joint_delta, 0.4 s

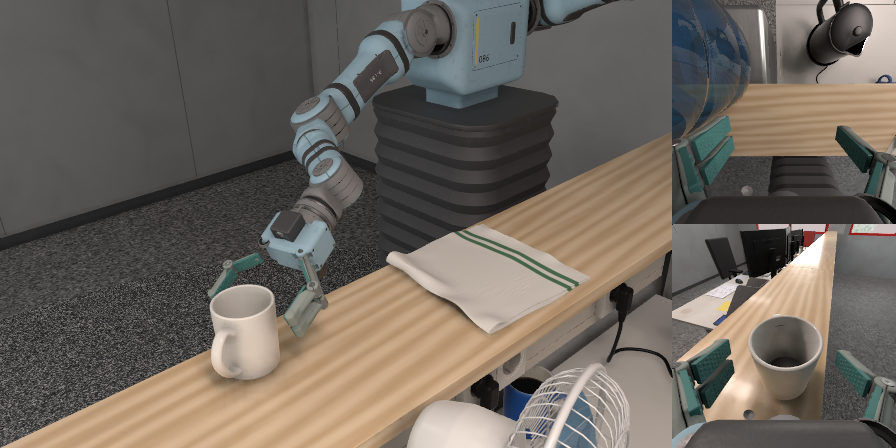R joints 12 66 62 6 -51 68, 363 -803 72, 29 -86 -43, -95 -32 0, 120. L joints 102 -14 13 3 -114 15, 536 85 225, 0 0 -100, 0 -100 0, 120. Torso joints 489. Camera 960 -1103 511, -72 53 -44, 62 78 -6

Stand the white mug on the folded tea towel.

R566474428478542448500 L495500512499493500500
